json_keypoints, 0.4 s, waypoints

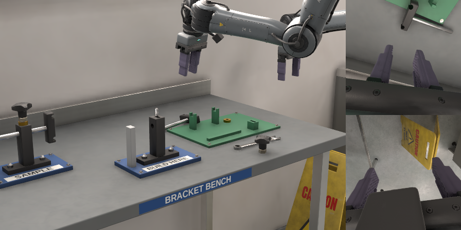R 552 -335 57, 0 0 -100, 0 -100 0, 94. L 545 281 179, 19 -2 -98, 0 100 -2, 36. Base. Camera -631 1628 557, 65 -70 -28, -74 -68 -1
{"right": {"points": [552.2, -335.0, 177.2, 552.2, -278.0, 57.1, 552.2, -392.0, 57.2]}, "left": {"points": [522.6, 284.0, 296.4, 545.3, 309.2, 177.9, 545.5, 253.1, 179.3]}, "base": [0.0, 0.0, 0.000]}

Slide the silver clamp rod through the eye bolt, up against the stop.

{"right": {"points": [552.8, -334.9, 177.4, 552.8, -277.9, 57.5, 552.8, -391.9, 57.4]}, "left": {"points": [587.3, 292.5, 199.1, 571.6, 311.5, 78.3, 562.8, 256.4, 83.8]}}
